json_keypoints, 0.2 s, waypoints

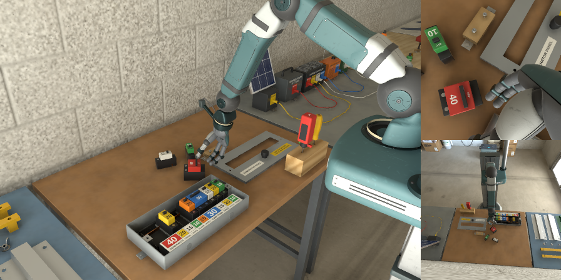R 597 34 905, 30 58 -76, -10 -77 -63, 56, tips 15 11 124, 21 83 126, 4 82 125. Base. Camera -67 855 1588, 53 -68 -50, -78 -62 2
{"arm": {"points": [560.7, -36.0, 995.2, 601.1, 63.0, 928.6, 593.1, 4.4, 880.4], "thumb": [14.8, 11.3, 124.5], "index": [21.5, 82.9, 125.6], "middle": [3.7, 82.3, 125.4]}, "base": [0.0, 0.0, 0.000]}

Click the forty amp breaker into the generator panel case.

{"arm": {"points": [569.6, -36.7, 1000.3, 636.0, 44.9, 931.0, 601.8, -3.7, 883.1], "thumb": [14.8, 11.4, 124.5], "index": [21.5, 82.7, 125.6], "middle": [3.7, 82.1, 125.4]}, "base": [0.1, 0.0, 0.000]}
